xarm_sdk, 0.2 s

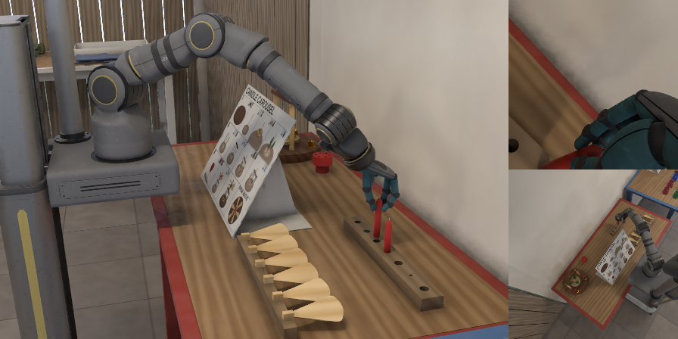R 563 -301 107, 0 0 -100, 100 0 0, 6, tips 13 30 105, 20 47 105, 5 49 105. Base. Camera 46 -1332 594, 22 92 -34, 97 -24 -2
arm.set_servo_cartesian([562.8, -300.6, 107.3, 179.9, -0.2, 90.3])
arm.set_gripper_position(63)
arm.move_thumb(13.2, 29.5, 104.5)
arm.move_index(20.2, 46.9, 105.3)
arm.move_middle(5.1, 49.3, 105.3)
base.move(0.0, 0.0, 0.0)

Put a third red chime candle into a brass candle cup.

arm.set_servo_cartesian([570.8, -273.0, 133.2, 179.9, -0.2, 94.1])
arm.set_gripper_position(0)
arm.move_thumb(14.0, 38.6, 101.6)
arm.move_index(19.3, 43.1, 103.8)
arm.move_middle(4.8, 44.1, 103.2)
base.move(0.0, -0.1, 0.0)
